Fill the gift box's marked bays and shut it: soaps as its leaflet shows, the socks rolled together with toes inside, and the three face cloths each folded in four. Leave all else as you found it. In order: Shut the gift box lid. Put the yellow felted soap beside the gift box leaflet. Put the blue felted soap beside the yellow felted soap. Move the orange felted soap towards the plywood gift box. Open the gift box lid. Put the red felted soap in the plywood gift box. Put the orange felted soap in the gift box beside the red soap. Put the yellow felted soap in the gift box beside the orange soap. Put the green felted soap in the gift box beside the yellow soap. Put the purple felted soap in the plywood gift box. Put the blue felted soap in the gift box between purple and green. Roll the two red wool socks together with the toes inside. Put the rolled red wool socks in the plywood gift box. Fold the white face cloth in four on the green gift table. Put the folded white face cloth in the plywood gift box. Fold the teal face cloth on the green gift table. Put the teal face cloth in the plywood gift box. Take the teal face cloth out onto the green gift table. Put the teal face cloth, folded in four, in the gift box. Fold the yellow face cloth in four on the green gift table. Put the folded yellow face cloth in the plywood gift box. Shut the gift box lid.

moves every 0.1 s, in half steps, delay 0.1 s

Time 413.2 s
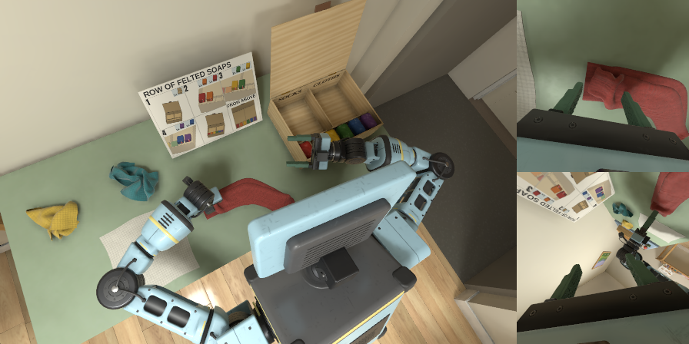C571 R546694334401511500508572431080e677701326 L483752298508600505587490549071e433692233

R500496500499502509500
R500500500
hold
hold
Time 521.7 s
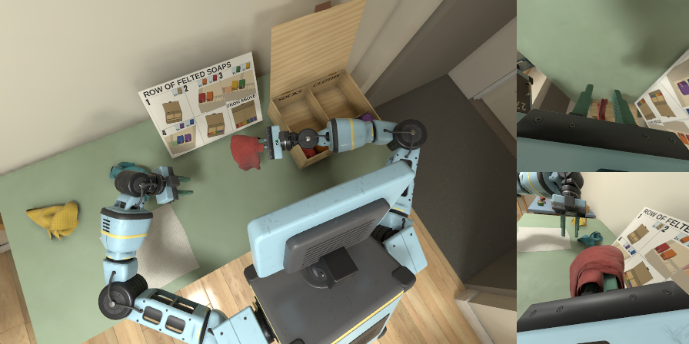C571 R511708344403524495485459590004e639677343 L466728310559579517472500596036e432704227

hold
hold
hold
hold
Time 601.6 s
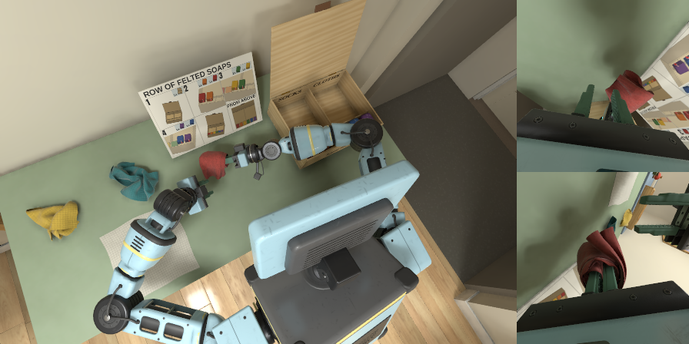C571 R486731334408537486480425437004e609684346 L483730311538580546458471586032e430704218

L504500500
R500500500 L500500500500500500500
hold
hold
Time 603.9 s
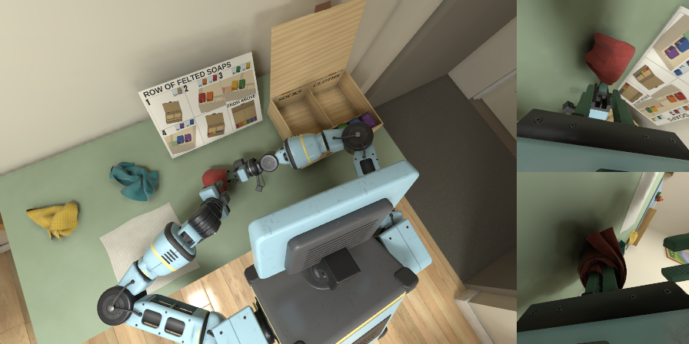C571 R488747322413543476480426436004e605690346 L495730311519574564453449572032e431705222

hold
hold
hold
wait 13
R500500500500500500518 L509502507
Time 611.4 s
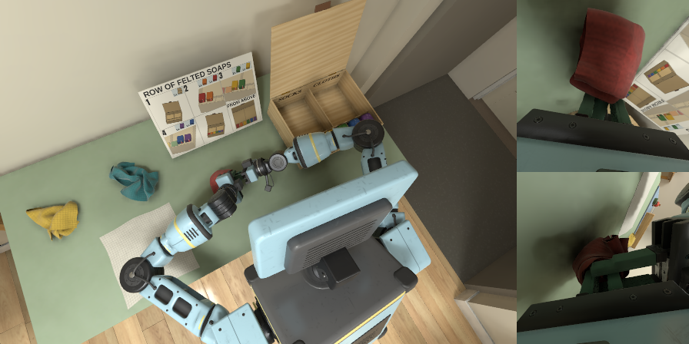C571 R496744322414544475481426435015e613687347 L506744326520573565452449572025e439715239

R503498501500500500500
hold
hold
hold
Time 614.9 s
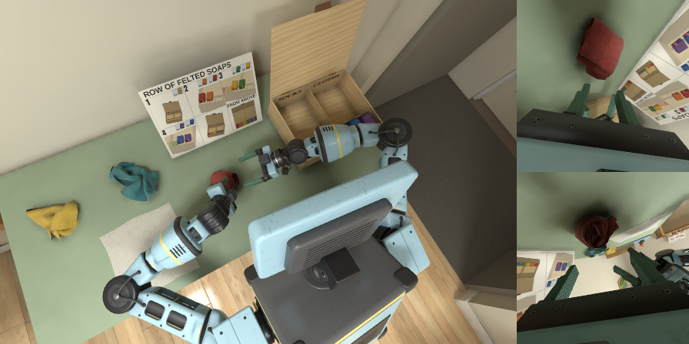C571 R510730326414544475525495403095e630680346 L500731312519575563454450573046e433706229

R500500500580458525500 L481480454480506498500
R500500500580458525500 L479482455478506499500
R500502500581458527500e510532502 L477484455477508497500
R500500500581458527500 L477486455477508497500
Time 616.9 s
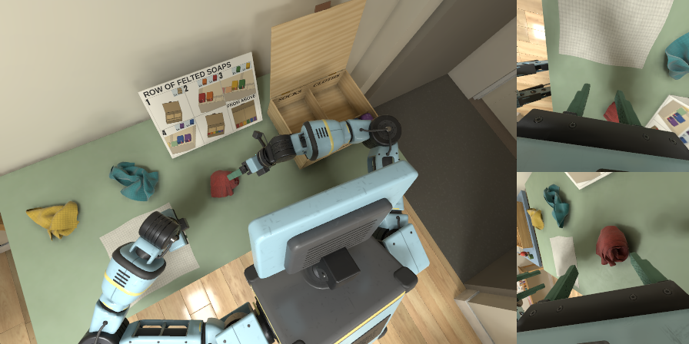C571 R507727325439578486559557558095e617675345 L463721272505599509454495589046e428692202

R490500496518476486500
R490500496518476486500
R488500497517476484500
R488500497517476484500
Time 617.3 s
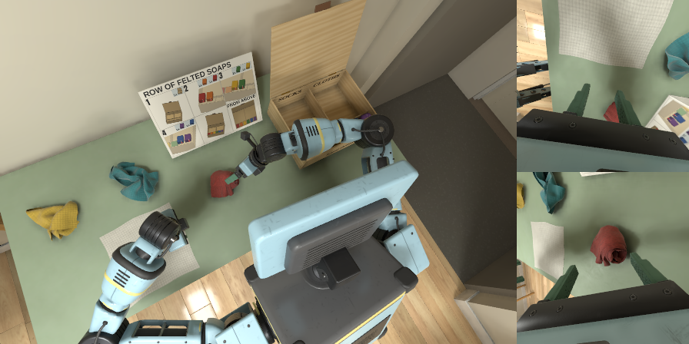C571 R504727324451586487552541575095e608672343 L463721273505599509454495589046e428692202

R486500497518476486500
R486498497520474485500
R488500497520474485500
R488500497518476486500
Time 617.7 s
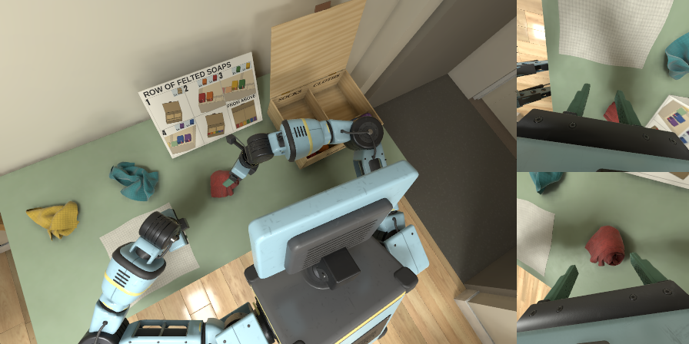C571 R501727323464593492540523589095e598670340 L463721272505599509454495589046e428692202

R488502497513474486500e462492481
R488502497510470487500e463498483
R488504497507470486500e465504484
R490504496507470486500e463506483
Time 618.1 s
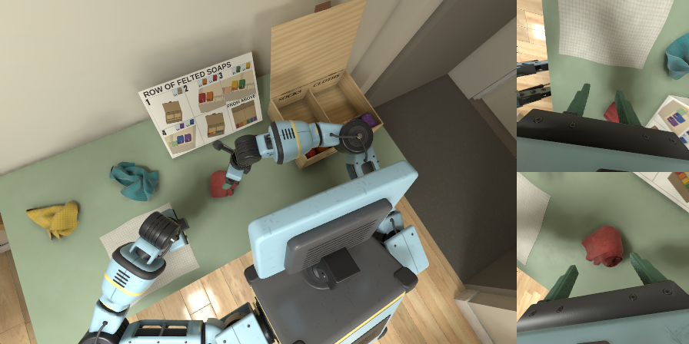C571 R499727323475597494522511597095e589668337 L463721272505599509454495589046e428692202

R490506496507470486500e464506482
R488508497508470488500e464504481
R488508498508470488500
R488508498507470486500
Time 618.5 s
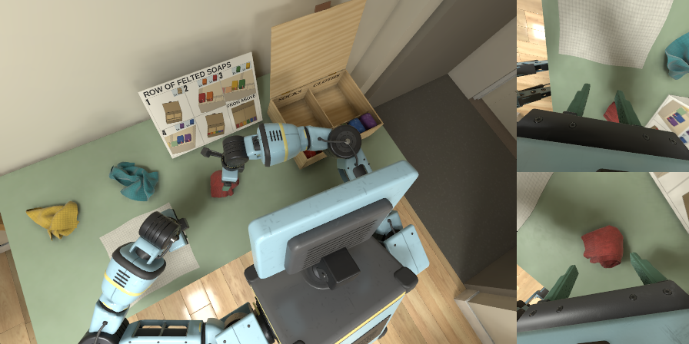C571 R496729322487599495499505600095e581670333 L463721272505599509454495589046e428692202

R488508497507470486500
R488510497508470488500
R491508499505476491500
R494506500504484494500
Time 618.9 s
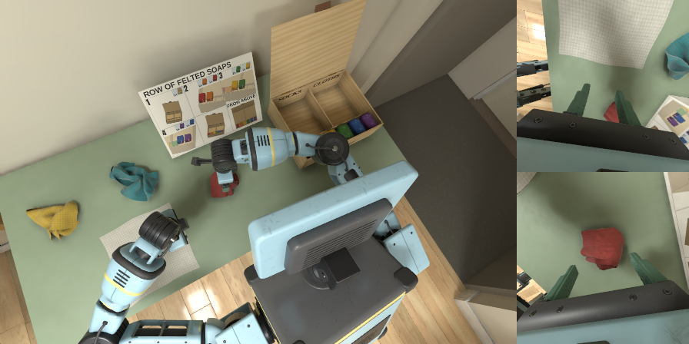C571 R493731321498600499477501597095e572672328 L463721272505599509454495589046e428692202

hold
hold
hold
R500500500500500500500
Re499528509
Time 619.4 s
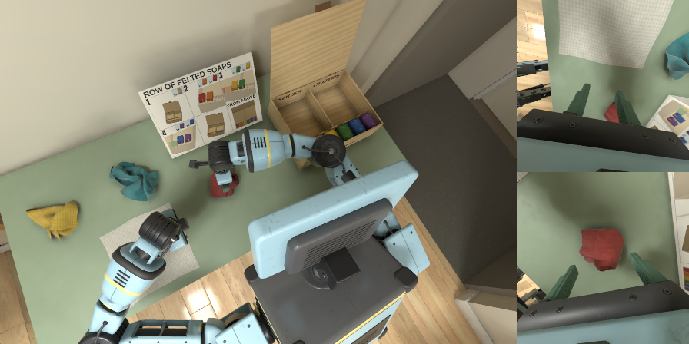C571 R493731321500600500472500596095e570673326 L463721272505599509454495589046e428692202

Re497544512
R500502500e496550510 Le500502500
Re493548505
Re493550503
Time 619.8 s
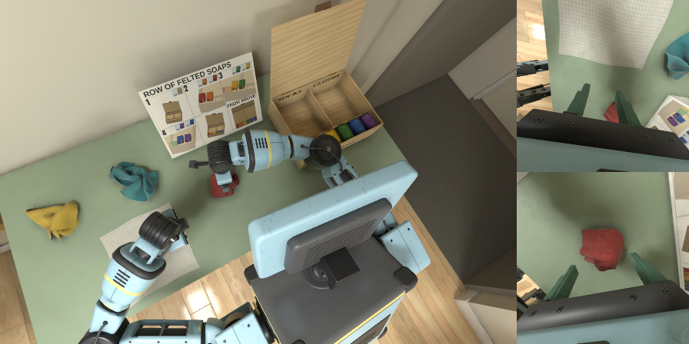C571 R493731321500600500472500596095e570681328 L463721273505599509454495589046e428692202

Re490562502
R499500498e485588500
Re484606498
R502508504500502496515e483566490
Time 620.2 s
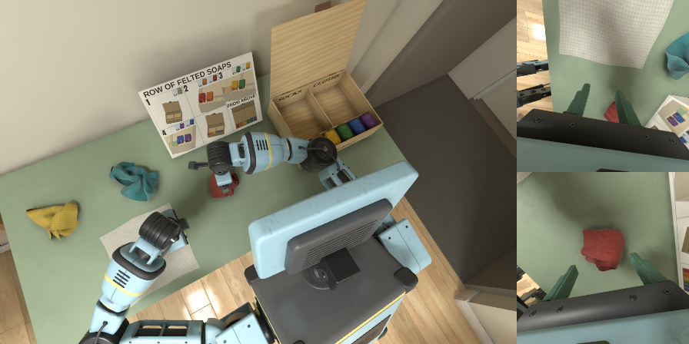C571 R493731320499600500471500596095e569687329 L463721272505599509454494589046e428692202

R499512498502502490500e482514484
R499518492505502485500e475492478
R501526493507504480500e471482473
R502530495508506477500e469480467
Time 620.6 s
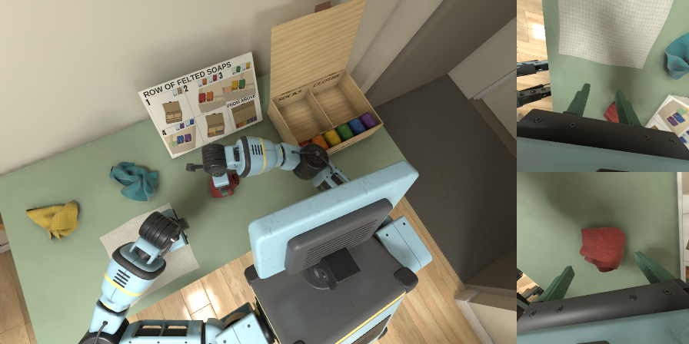C571 R493734320508600502473501596110e564695326 L463721272505599509454495589046e428692202

R504532498508506477500e470492465
R506534498506504482500
R507540497503502488500
R512542502
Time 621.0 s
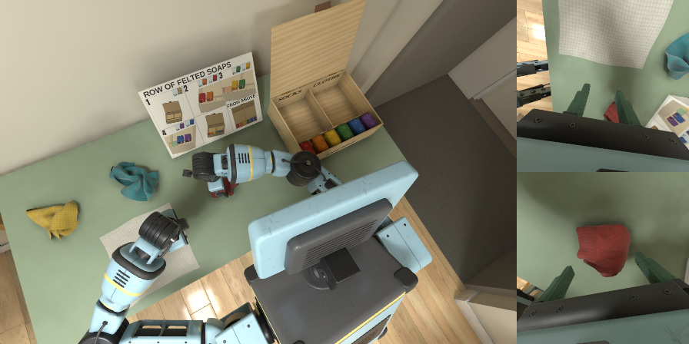C571 R494742320524597506477500597110e558693319 L463721272505599509454495589046e428692202

R512542503e507510512
R512544508500500500500e510504513
R510542513
R506536515
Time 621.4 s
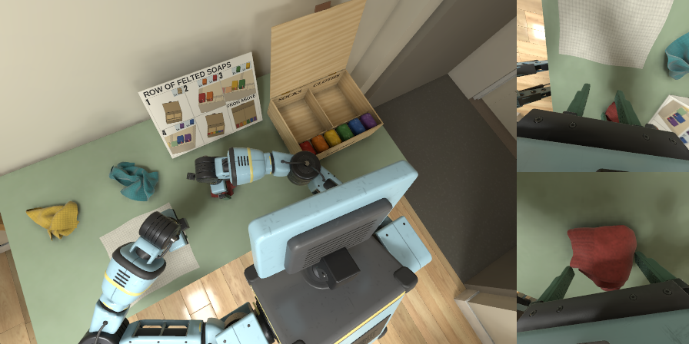C571 R496751321525597506477500597110e559696320 L463721272505599509454495589046e428692202

R505526511
R502516506
hold
hold
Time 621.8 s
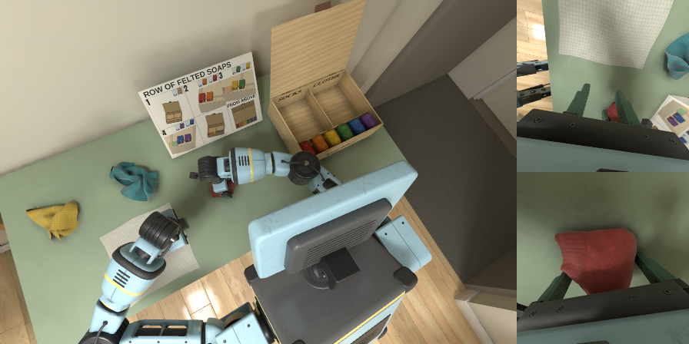C571 R497756323525597506477500597110e560699321 L463721273505599509454495589046e428692202

hold
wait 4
R490500502
R481502501
R487502499
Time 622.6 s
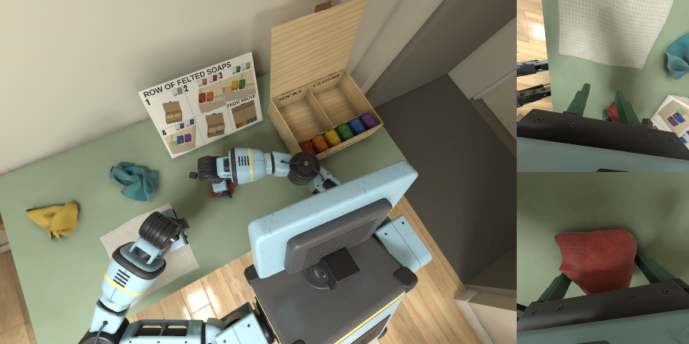C571 R496756323525597506477500597110e559699320 L463721273505599509454495589046e428692202

hold
hold
R500500500500500500497
hold
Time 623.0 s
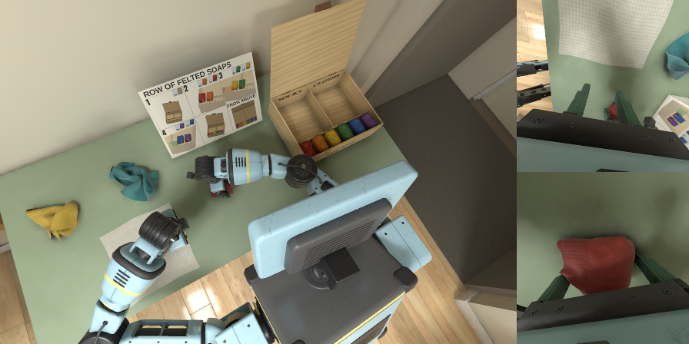C571 R495757323525597506477500597110e558700318 L463721273505599509454495589046e428692202

R500500500500500500497
hold
R500500500500500500497
hold
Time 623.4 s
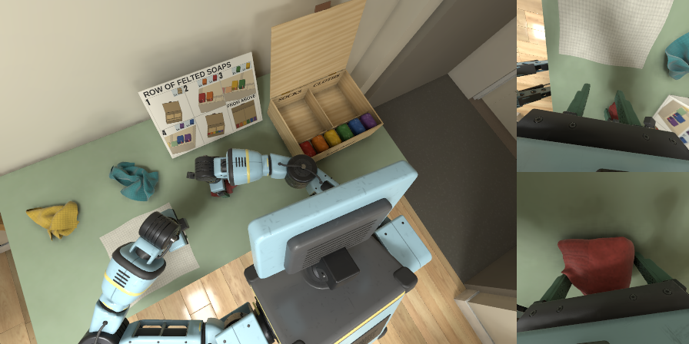C571 R494757323525597506477500597104e558700318 L463721272505599509454495589046e428692202

R500500500500500500497
hold
R500500500500500500497
hold
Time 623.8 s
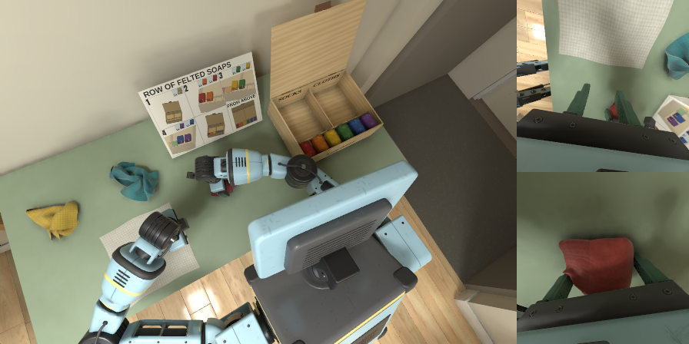C571 R494757323525597506477500597098e558700318 L463721272505599509454495589046e428692202

R500500500500500500497
hold
R500500500500500500497
hold
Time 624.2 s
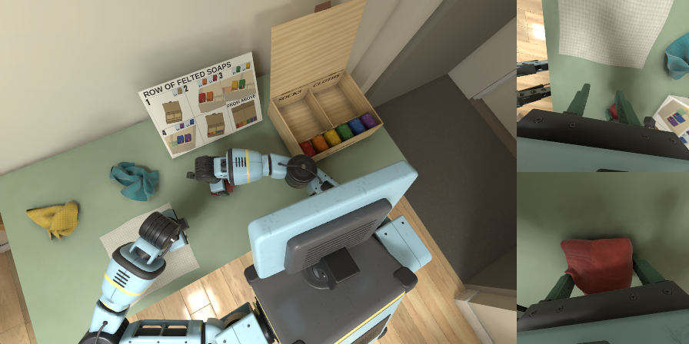C571 R494757323525597506477500597092e558700318 L463721272505599509454495589046e428692202

R500500500500500500497
hold
R500500500500500500497
hold
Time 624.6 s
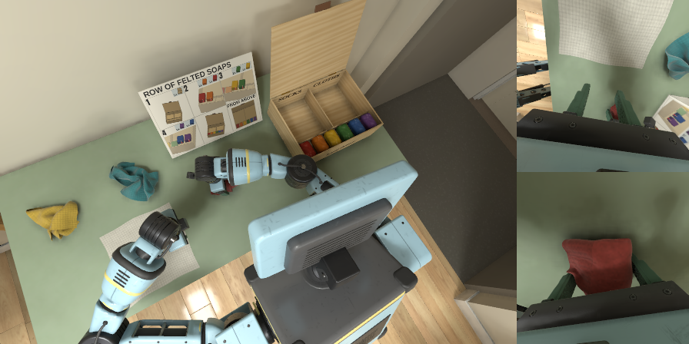C571 R494757323525597506477500597086e558700318 L463721272505599509454495589046e428692202

R500500500500500500497
hold
R500500500500500500497
hold
